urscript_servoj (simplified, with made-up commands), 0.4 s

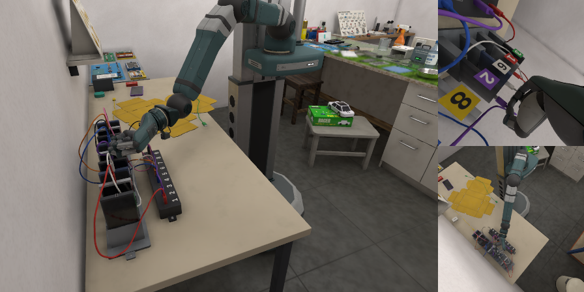R joints 62 69 71 -42 -87, 420 -732 194, -15 -98 -14, 99 -15 -5, 0, tips 17 39 108, 19 52 109, 7 45 62. Torso joints 685. Base. Camera 1079 -693 556, -79 33 -51, 38 92 0
servoj([1.0737, 1.2121, 1.2340, -0.7346, -1.5239])
rq_move(255)
set_thumb([0.017, 0.039, 0.108])
set_index([0.019, 0.052, 0.109])
set_middle([0.007, 0.045, 0.062])
set_torso([0.685])
set_base([0.000, 0.000, 0.0000])

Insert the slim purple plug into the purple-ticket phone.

servoj([1.0739, 1.2385, 1.2193, -0.7406, -1.5242])
set_thumb([0.023, 0.069, 0.082])
set_index([0.026, 0.025, 0.082])
set_middle([0.007, 0.045, 0.063])
set_base([0.000, 0.000, 0.0002])
